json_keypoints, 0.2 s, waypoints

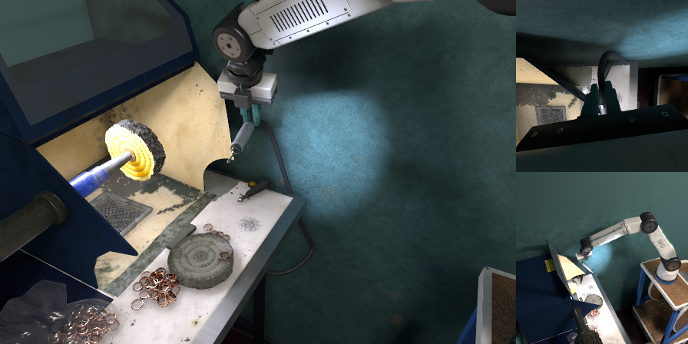R 876 -277 239, 10 -35 -93, -98 -19 -3, 13. Camera 514 396 629, 37 -73 -58, -89 -46 0
{"arm": {"points": [864.4, -235.2, 351.2, 891.8, -273.6, 239.7, 859.8, -279.7, 238.7]}}

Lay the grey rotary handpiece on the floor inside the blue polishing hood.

{"arm": {"points": [896.7, -231.6, 376.1, 913.1, -274.7, 264.9, 893.3, -277.5, 264.9]}}
